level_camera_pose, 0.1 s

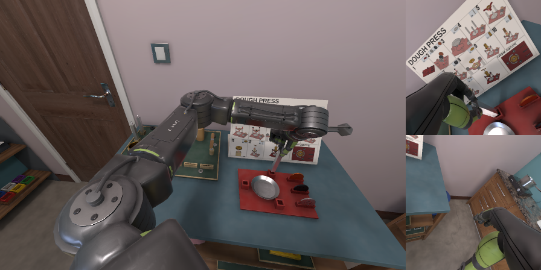R 496 321 -62, 0 100 0, 78 0 63, 96, tips 15 -12 123, 21 106 124, 4 106 125, -13 107 122, -28 104 102. L 294 407 420, -1 100 0, -13 0 -99, 3, tips 16 -33 124, 16 -57 126, 6 -45 63, -10 -43 56, -22 -42 51. Base. Head 51 38. Camera 572, 0 62 79, 100 0 0
R624580235500600500578500563096t500500500i500500500m500500500r500500500l500500500 L573602355499600500487500401003t500500500i500500500m500500500r500500500l500500500 B500500500 E500500

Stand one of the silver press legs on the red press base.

R624580235500600500577500563096 L574603355500600500487500401000t503473489i506528487m500501500r500501500l501500500
